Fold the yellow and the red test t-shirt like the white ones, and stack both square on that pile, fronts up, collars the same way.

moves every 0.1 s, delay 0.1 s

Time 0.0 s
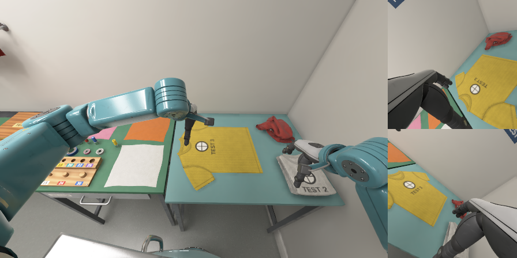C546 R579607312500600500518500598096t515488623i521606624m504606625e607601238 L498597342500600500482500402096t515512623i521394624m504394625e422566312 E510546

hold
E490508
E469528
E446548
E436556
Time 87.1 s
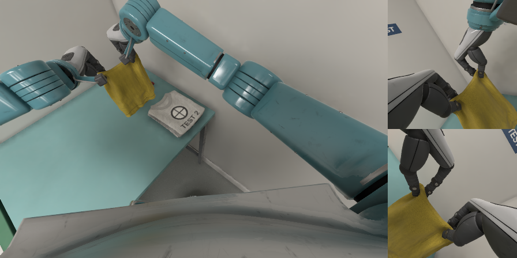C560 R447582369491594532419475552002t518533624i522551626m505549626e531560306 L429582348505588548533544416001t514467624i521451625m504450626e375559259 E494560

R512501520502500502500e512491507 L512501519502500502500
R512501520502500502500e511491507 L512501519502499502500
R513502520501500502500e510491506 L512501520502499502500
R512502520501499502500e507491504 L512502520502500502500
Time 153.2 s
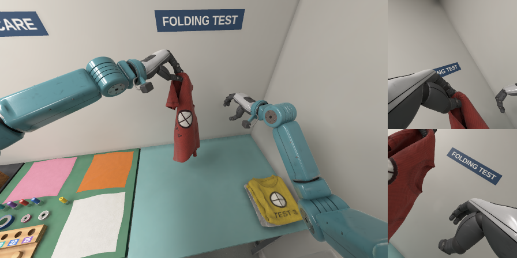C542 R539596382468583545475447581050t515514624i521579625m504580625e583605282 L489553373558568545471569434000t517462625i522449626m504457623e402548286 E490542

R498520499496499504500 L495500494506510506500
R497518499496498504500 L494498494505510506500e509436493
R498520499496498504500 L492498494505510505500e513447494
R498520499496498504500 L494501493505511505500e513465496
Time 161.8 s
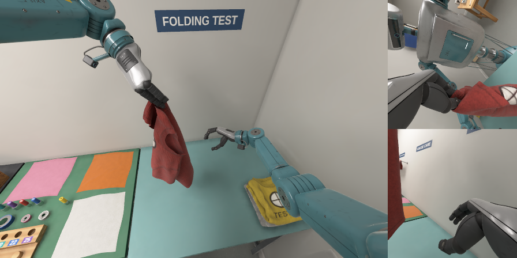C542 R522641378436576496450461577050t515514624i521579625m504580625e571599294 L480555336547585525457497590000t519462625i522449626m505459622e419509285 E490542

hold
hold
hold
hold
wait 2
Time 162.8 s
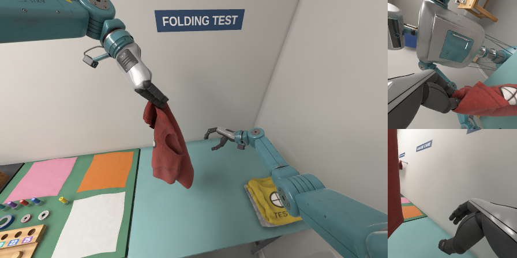C542 R522641378436576496450461577050t515514624i521579625m504580625e571599294 L480555336547585525457497590000t519462625i522449626m505459622e420509285 E490542

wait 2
L499500500502502501500
R501501499500501501500 L499500500503504502500
R501501498499501501500 L499499501504507503500
R501501497498501501500 L498499501505508503500
R501501497498501501500 L497500501506510504500t502459477
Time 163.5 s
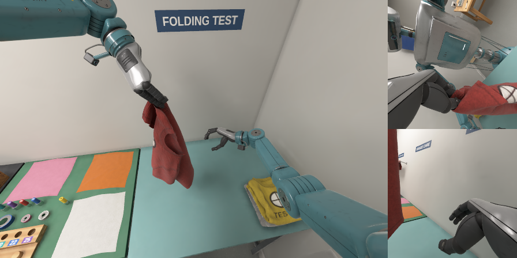C542 R522641378435576497451461578050t515514624i521579625m504580625e571600294 L480555336546585525463493592000t519462625i522449626m505459622e421509286 E490542

R501502497499501502500 L497500501507511504500
R501502497499501502500 L497500502507511505500
R501502497498501502500 L497500502507511505500
R501501497498501502500 L497500502507512505500
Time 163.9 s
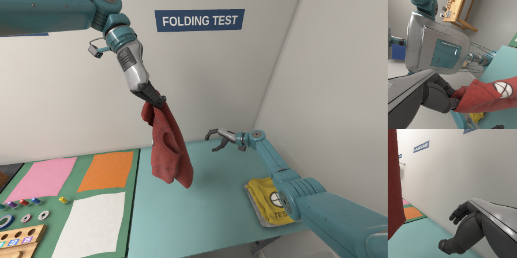C542 R522642377433574496453462579050t515514624i521579625m504580625e571601292 L478555337545585526477482596000t519462625i522449626m505459622e424508286 E490542

R501501497498501502500 L497499502507512504500
R501501497498501502500 L497499501507511504500
R501501497498501502500 L497500501507511505500
R501501496498501502500 L497500501507512505500
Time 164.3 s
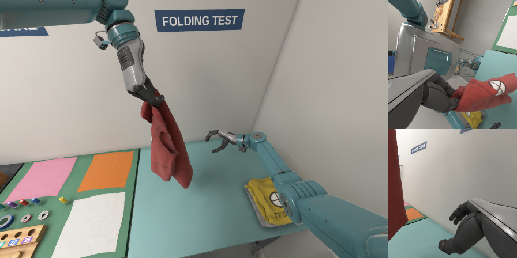C542 R523642375431572495455463581050t515514624i521579625m504580625e572602291 L477555337544585527495472596000t519462625i522449626m505460622e426507286 E490542

R501501497498501502500 L497500502507512505500
R501501497498501501500 L497500502506511505500
R500502497498501501500 L498500502506511505500
R500502496498501502500 L498499502507512504500
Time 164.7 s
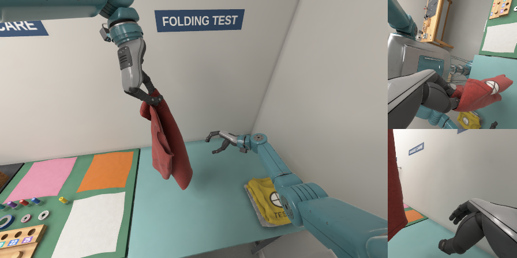C542 R523642374429570494457464583050t515514624i521579625m504580625e572603290 L476555338543586528513463592000t519462625i521449626m505460621e429505286 E490542

R500501497498501502500 L497499501507512504500
R501501497498501502500 L497499502507511505500
R501501497498501502500 L497500502506511505500
R501501496498501502500 L498500502506512505500
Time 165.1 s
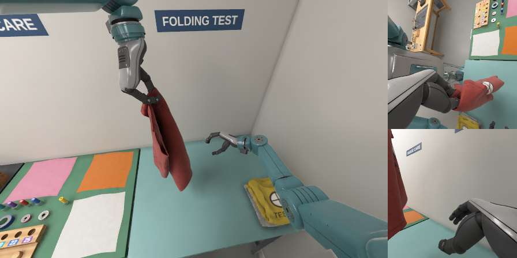C542 R523643373427568493459466585050t515514624i521579625m504580625e572604288 L475554339542586530530456584000t520462625i521449626m505460621e430503285 E490542

R501501496498500502500 L498500502506512505500
R501501497498500502500 L498500502506512505500
R500501497498501502500 L497500502506512505500
R500502497497501502500 L497500502506511505500
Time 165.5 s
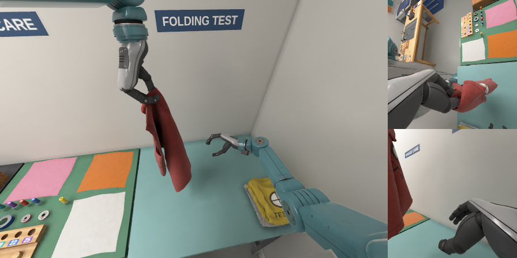C542 R523643371425566491461467586050t515514624i521579625m504580625e573605287 L474555340541586530548452574000t520462625i521449626m505461621e431502284 E490542

R500502497497501502500 L497500501506511505500
R500501497 L498499502506512505500
R500501496498501501500 L498499502506512505500
R500501496498501502500 L498500502506512505500
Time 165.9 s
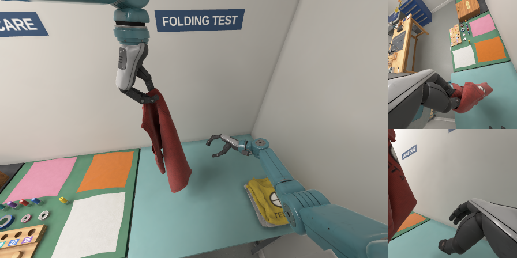C542 R523644370424564490463469588050t515514624i521579625m504580625e573605286 L473555341540587530562450560000t520462625i521449626m505461621e431500282 E490542

R500502497497501502500 L497500502506511505500
R500502497497500502500 L497500502506511505500
R500501496498500502500 L497500502506512505500
R500501496498500502500 L498500502506512505500
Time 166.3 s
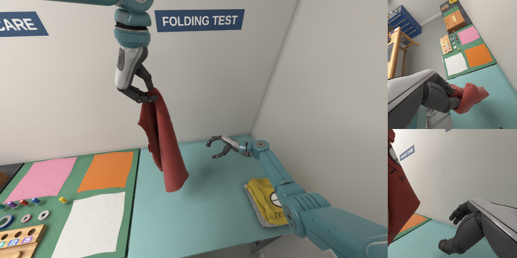C542 R523645368422561489465472589050t515514624i521579625m504580625e573606285 L471555341539587531575451544000t520462625i521449626m505461621e430498281 E490542

R499501496497501502500 L498499502506512506500e495499498
R500501497497501502500 L498499502505511505500
R500501497 L498500502504509504500
R500501498499500501500 L499500501504507503500
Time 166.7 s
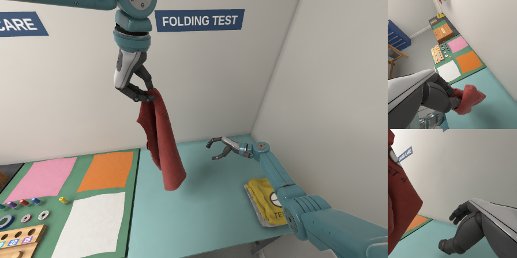C542 R523645367420559487466474590050t515514624i521579625m504580625e573607284 L470555342537587531585454527000t520461625i521449626m505461621e428497280 E490542

R500500499499500501500 L500500501503505503500
R500500499 L500500500502503502500
hold
hold
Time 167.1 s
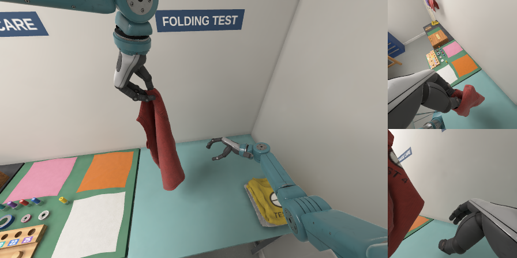C542 R523645366419557487467474591050t515514624i521579625m504580625e573607283 L470555343536587532588457518000t520461625i521448626m505461621e428496279 E490542

hold
hold
hold
hold
hold
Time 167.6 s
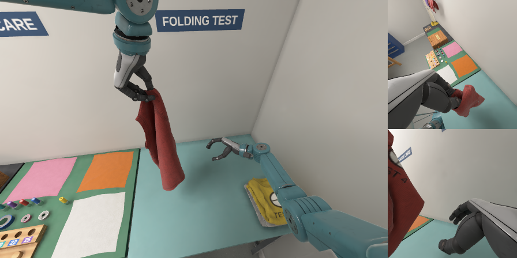C542 R523645366419558487467474591050t515514624i521579625m504580625e573607283 L470555343536587532588457518000t520461625i521448626m505461621e427496279 E490542

hold
hold
hold
hold
R497499499498499500500t500495500i500505500m500505500
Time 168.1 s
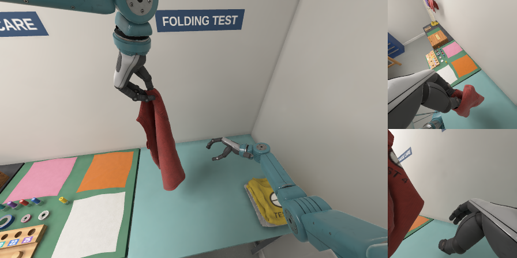C542 R523645366419558487467474591050t515514624i521579625m504580625e573607283 L470555343536587532588457518000t520461625i521448626m505461621e427496279 E490542

R495498498497497500500t500489500i500511500m500511500
R491498496496495500500t500484500i500516500m500515500
R489498494494494500500t500482500i500517500m500517500
R486498492493492500500
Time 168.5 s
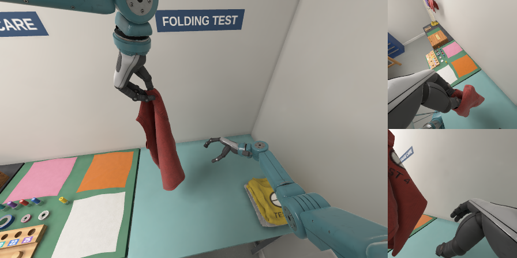C542 R520644364420557480462479590076t515502625i521593625m504592626e573606285 L470555343536587532588457518000t520461625i521448626m505461621e427496279 E490542

R485497492493491500500
R483498491492491500500
R482498491492492500500
R482498490492492500500
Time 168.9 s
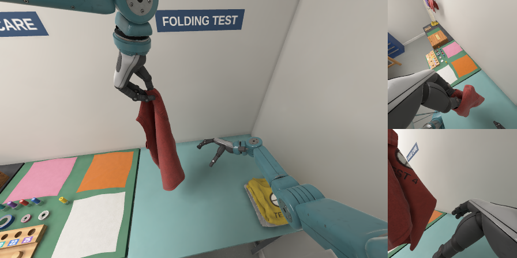C542 R514643360424554464451489587094t515492624i521601625m504601625e570604289 L470555343536587532588457518000t520461625i521448626m505461621e428496279 E490542

R482498489493493500500
R483499490494494500500
R483500489495494500500
R482499489496495501500
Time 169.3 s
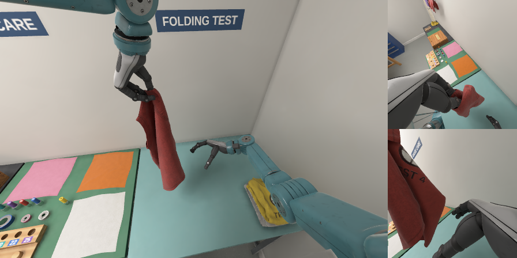C542 R507643355428549452443497582094t515492624i521601625m504601625e567602292 L470555343536587532588457518000t520461625i521448626m505461621e428496279 E490542

R482499488497496501500
R483500488498498500500
R483500488499499500500
R483501488499499500500
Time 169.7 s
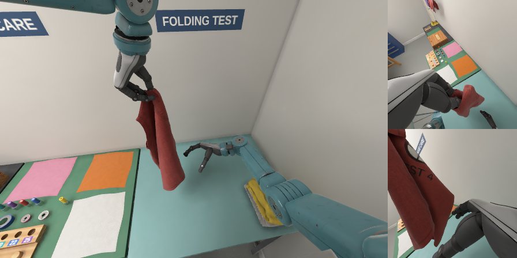C542 R500642350430547447439499579094t515492624i521601625m504601625e564603291 L470555343536587532588457518000t520461625i521448626m505461621e428496279 E490542

R483501487
R483502487
R483502487
R484503487
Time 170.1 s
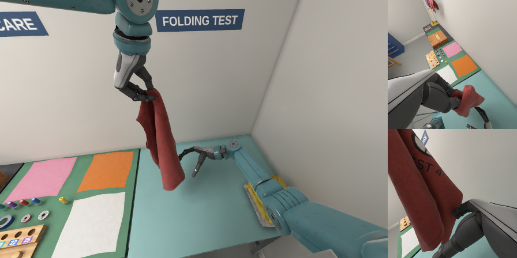C542 R492643345430547446439500579094t515492624i521601625m504601625e562606287 L470555343536587532588457518000t520461625i521448626m505461621e428496279 E490542

R484504488
R485504488
R487504489
R490503492
